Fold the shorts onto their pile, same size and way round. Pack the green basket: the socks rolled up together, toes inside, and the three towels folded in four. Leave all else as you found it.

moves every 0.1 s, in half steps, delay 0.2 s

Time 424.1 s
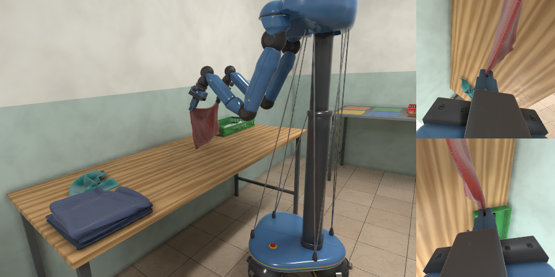C515 R514556696461590520420456541004e595555664 L473556614455589509577544454004e550556576

hold
hold
hold
hold
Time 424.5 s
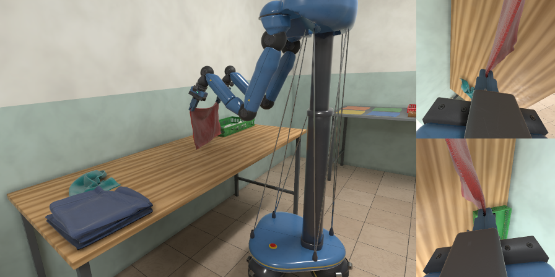C515 R514556696461590520420456541004e595555664 L473556614455589509577544454004e550556576

hold
hold
hold
hold
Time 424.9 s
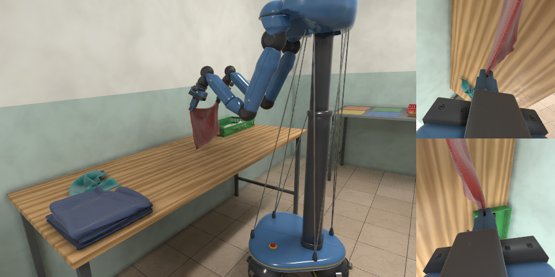C515 R514556696461590520420456541004e595555664 L473556614455589509577544454004e550556576

hold
hold
hold
hold
